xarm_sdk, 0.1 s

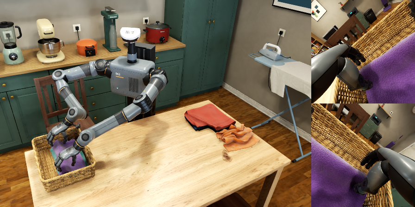R 581 -261 839, 12 -11 -99, 75 -64 16, 58, tips 17 9 124, 27 84 124, 6 84 124, -16 84 121. L 717 -96 837, 13 -10 -99, -74 65 -16, 57, tips 17 -10 123, 27 -84 124, 6 -84 124, -16 -83 121. Base. Camera 1531 722 1915, -80 -29 -53, -36 93 3
right.set_servo_cartesian([581.4, -261.2, 838.8, 170.8, 0.3, 49.3])
right.set_gripper_position(512)
right.move_thumb(16.7, 9.4, 123.5)
right.move_index(26.9, 83.6, 124.3)
right.move_middle(5.6, 83.9, 124.1)
right.move_ring(-15.9, 83.8, 121.0)
left.set_servo_cartesian([717.4, -96.2, 837.2, -170.8, 0.5, -131.2])
left.set_gripper_position(507)
left.move_thumb(16.7, -10.1, 123.4)
left.move_index(26.9, -83.8, 124.5)
left.move_middle(5.6, -84.0, 124.1)
left.move_ring(-15.8, -83.3, 121.1)
base.move(0.0, 0.0, 0.0)

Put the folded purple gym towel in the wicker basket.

right.set_servo_cartesian([581.2, -260.9, 827.5, 172.9, 0.0, 49.3])
right.move_thumb(16.6, 9.5, 123.5)
right.move_index(27.0, 84.2, 124.0)
right.move_middle(5.6, 84.0, 124.1)
right.move_ring(-15.4, 83.7, 121.4)
left.set_servo_cartesian([718.0, -95.5, 825.9, -173.0, 0.3, -130.7])
left.set_gripper_position(508)
left.move_thumb(16.9, -10.0, 122.8)
left.move_index(26.9, -84.7, 124.4)
left.move_middle(5.6, -84.7, 124.0)
left.move_ring(-16.3, -83.3, 121.1)
